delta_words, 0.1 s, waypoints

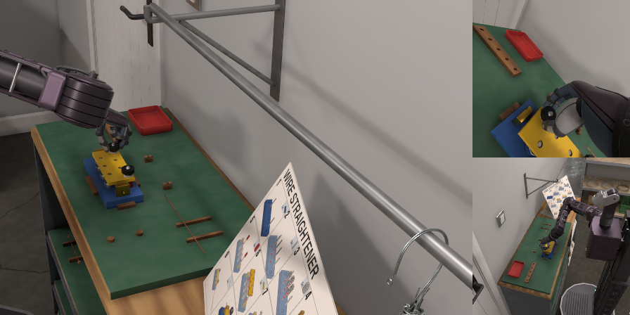R -270 756 1446, 0 100 0, 81 0 58, 20, tips 8 23 104, 22 54 105, 5 58 105, -8 35 48, -18 35 43. Base. Camera 841, 1 47 88, 100 -3 0

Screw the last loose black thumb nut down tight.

R right 2 near 2 cw 1 close 15t506513497i498495499m500492498r500500500l500500500 B500500500
